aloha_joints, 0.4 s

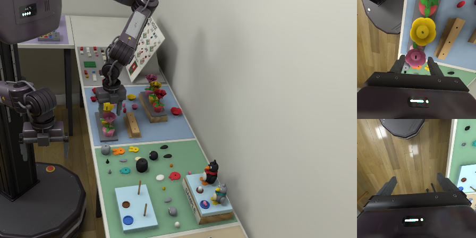R joints -10 2 -2 117 5 -107 42, 390 -224 173, 0 0 -100, 71 71 0, 110. L joints 69 39 -103 108 -69 -23 123, 359 135 126, 0 0 -100, 55 83 0, 61. Torso joints 877. Base. Camera 1048 -773 975, -32 74 -59, 85 49 16
[1.211, 0.688, -1.806, 1.893, -1.201, -0.408, 2.148, 0.55, -0.177, 0.028, -0.031, 2.046, 0.083, -1.868, 0.741, 1.00, 0.877, 0.000, 0.000, 0.000]

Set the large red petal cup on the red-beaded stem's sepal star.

[1.307, 0.876, -1.735, 1.987, -1.291, -0.302, 2.164, 0.55, -0.178, 0.028, -0.031, 2.046, 0.083, -1.868, 0.741, 1.00, 0.877, 0.000, 0.000, 0.000]
